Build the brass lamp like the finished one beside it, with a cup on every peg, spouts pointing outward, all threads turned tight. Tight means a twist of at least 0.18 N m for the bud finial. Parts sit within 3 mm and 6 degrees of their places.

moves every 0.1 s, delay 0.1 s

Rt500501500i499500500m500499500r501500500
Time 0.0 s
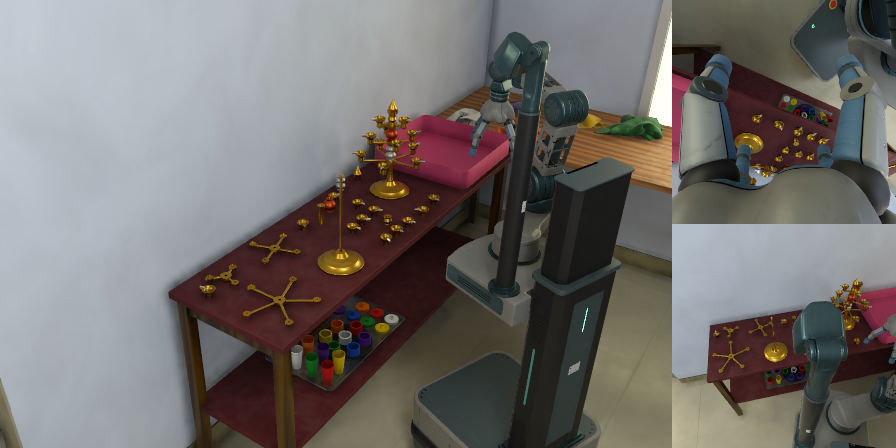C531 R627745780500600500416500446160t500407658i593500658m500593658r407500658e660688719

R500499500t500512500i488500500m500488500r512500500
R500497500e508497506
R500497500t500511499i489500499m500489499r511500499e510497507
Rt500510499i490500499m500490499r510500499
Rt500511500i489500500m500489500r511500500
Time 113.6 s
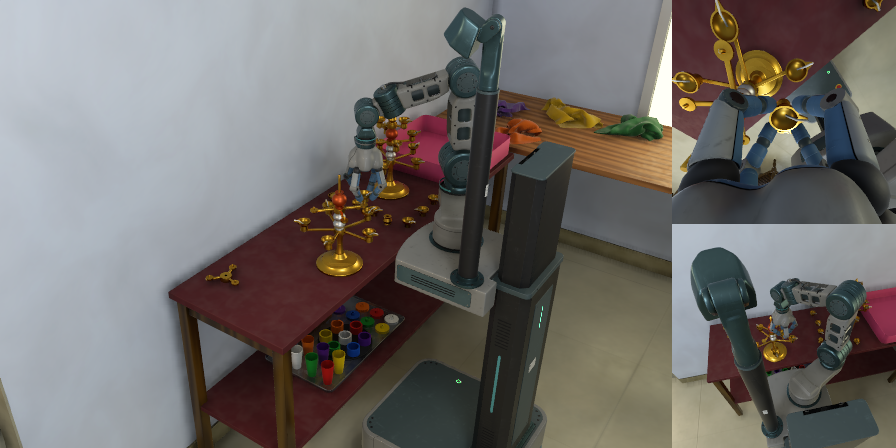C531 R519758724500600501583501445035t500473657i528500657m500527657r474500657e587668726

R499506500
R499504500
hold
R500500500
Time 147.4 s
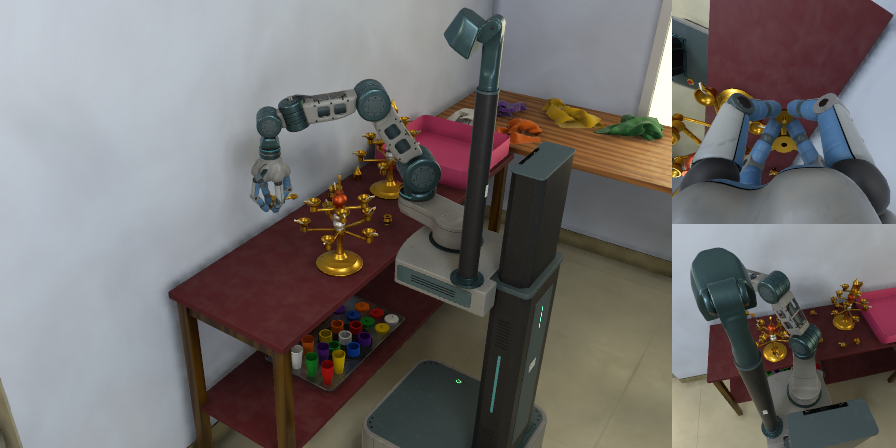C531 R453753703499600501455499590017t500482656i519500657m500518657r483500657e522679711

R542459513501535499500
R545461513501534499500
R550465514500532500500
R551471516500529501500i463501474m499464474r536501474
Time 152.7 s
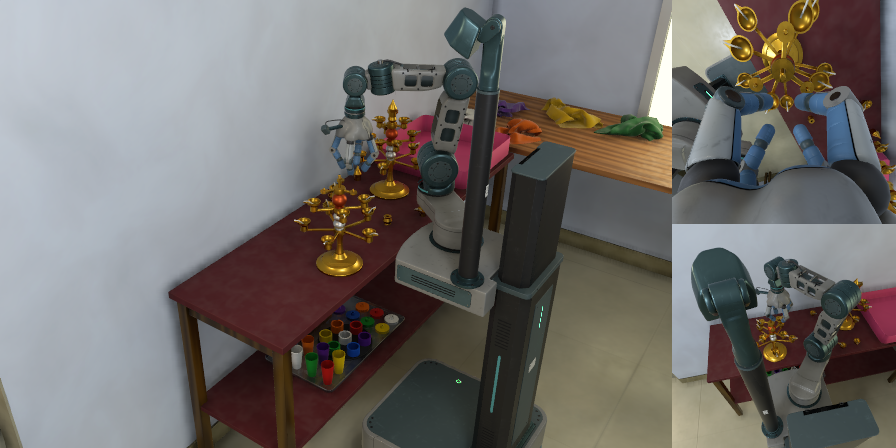C531 R513737728499600501525499597046t500468657i533500657m500533658r467500658e586669724

R535542535500478499500
R529545536500476500500
R523548536500476500500
R519549537500476500500
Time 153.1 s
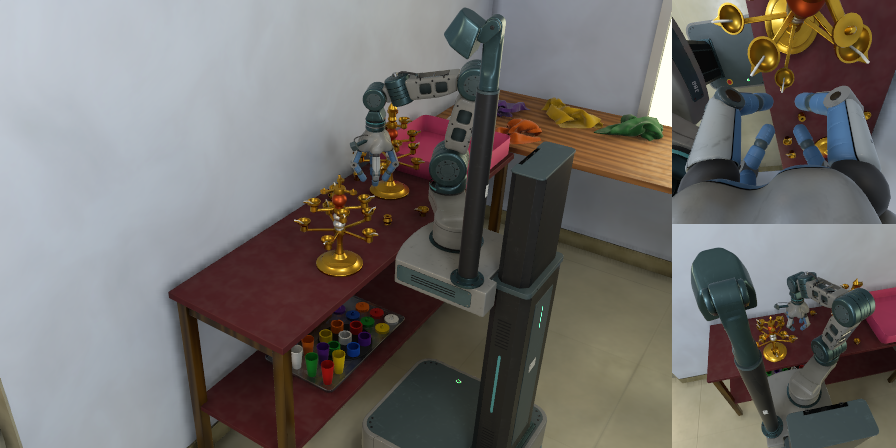C531 R529754742500600500493500600047t500467657i533500657m500533658r467500658e595669723

R515550538500477500500
R512550539500478500500
R510551540501480501500
R508551542501484501500e468512537
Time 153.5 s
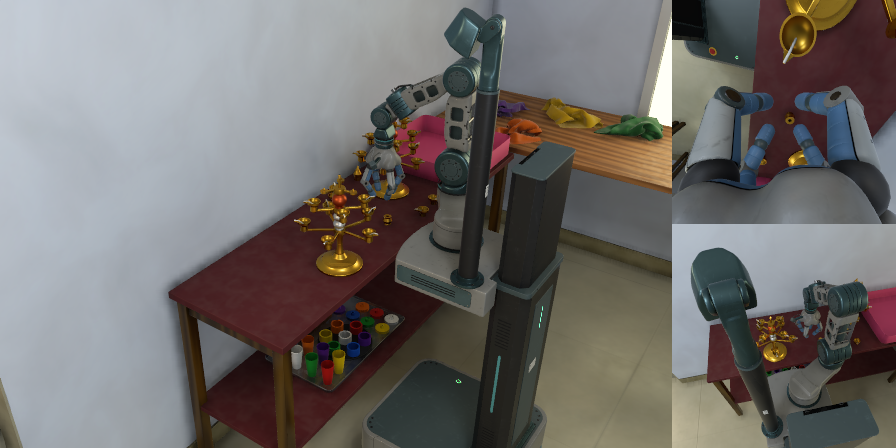C531 R536773756500600499464501593047t500467657i533500657m500533658r467500658e585668728

R509550542501490501500
R509548541
R508543537
R507534530
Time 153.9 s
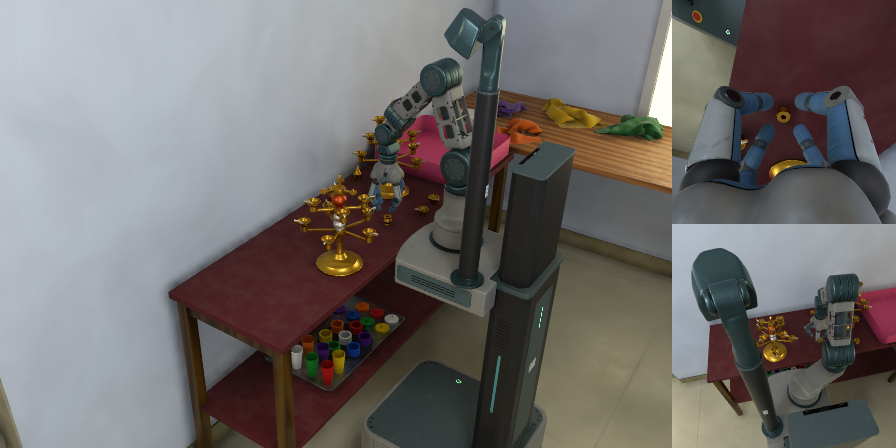C531 R540795773500600499446501584047t500467657i533500657m500533658r467500658e573675745

R504518517
R500505505501500500500
hold
hold
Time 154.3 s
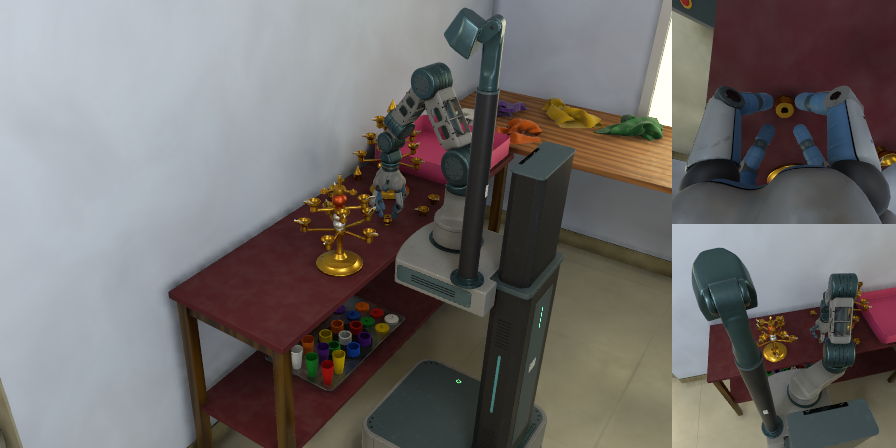C531 R543806783500600499446500584047t500467657i533500657m500533658r467500658e569680754

hold
hold
R499509501
R499518501t500505500i495500500m500495500r506500500
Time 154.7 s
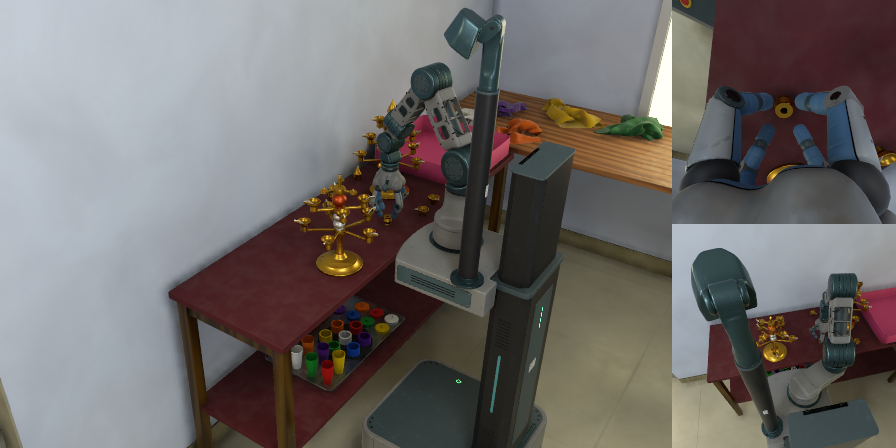C531 R543806783500600500446500584047t500467657i533500657m500533658r467500658e569680754

R499518501
R500512500t500505500m500495500r506500500
R500507500501500500500t500505500i495500500m500495500r506500500
R500504500t500505500i495500500m500495500r506500500
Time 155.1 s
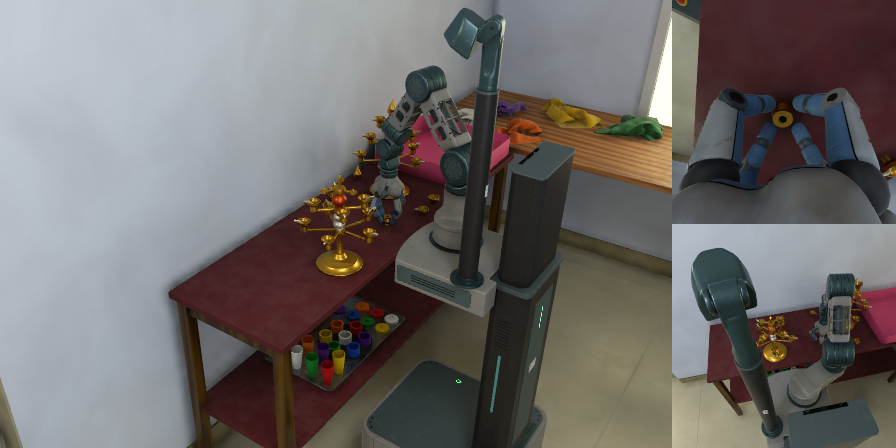C531 R543812783500600500446500584039t500472658i529500657m500529658r472500658e565684758

R500503500t500505500m500495500r506500500
R500502500t500501500i495500500m500495500r503500500
Rt500499500i495500500m500495500r500500499
Rt500503499i496500499m500496499r505500498
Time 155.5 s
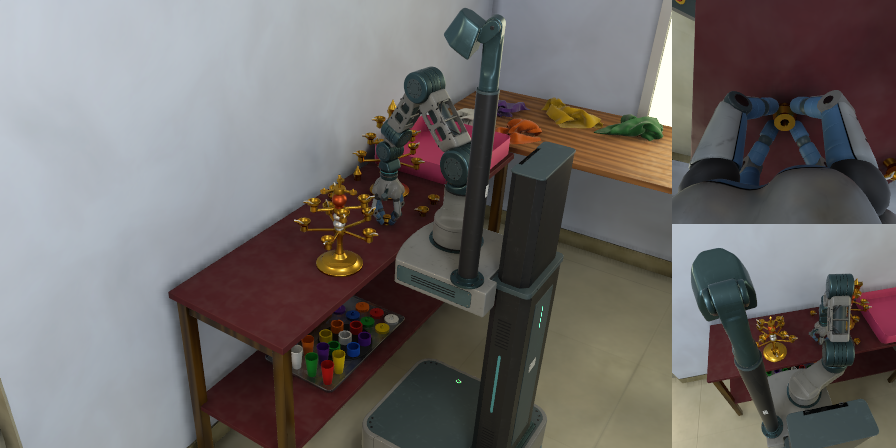C531 R543814783500600500446500584028t500477658i525500657m500524658r477500658e565685758

Rt500510496i489500494m500488494r514500493
Rt500512495i485500492m500485492r519500492
R500498500r517500492
R499486499r517500492
